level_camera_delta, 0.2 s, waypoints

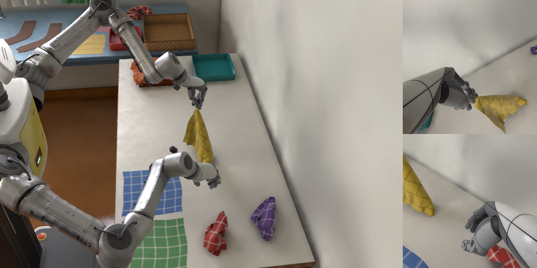R 31 1178 1016, -7 97 22, 95 -1 31, 26, tips 15 29 134, 25 72 135, 7 72 135, -11 72 132. L 1 1049 1319, 0 100 0, -95 0 -33, 0, tips 19 -53 133, 29 -58 137, 5 -40 129, -11 -51 131. Base. Camera 1288, 1 68 74, 100 -2 0

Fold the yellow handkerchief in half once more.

R465495528511503503501t500500500i501501501m500500500r500500500 L467500499500507500500t505461474i488533483m500502499r500499501 B500499500
